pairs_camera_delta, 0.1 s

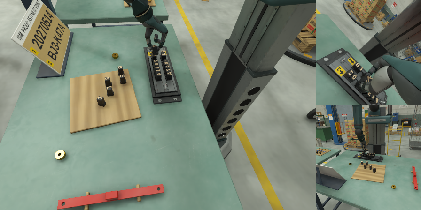R -13 -242 739, -15 67 73, 97 -5 25, 7, tips 15 32 123, 15 63 124, 7 44 63. Base. Camera 555, 4 -60 -80

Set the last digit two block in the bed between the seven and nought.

position x=+1 y=+5 z=+7 rotation rx=+0.2 ry=-0.1 rz=+0.2 grip=-7 thumb thumb_x=+1 thumb_y=+9 thumb_z=-3 index index_x=+2 index_y=-10 index_z=-3 middle middle_x=+0 middle_y=+0 middle_z=+1 | base forward=+0 left=+0 turn_left=+0.0
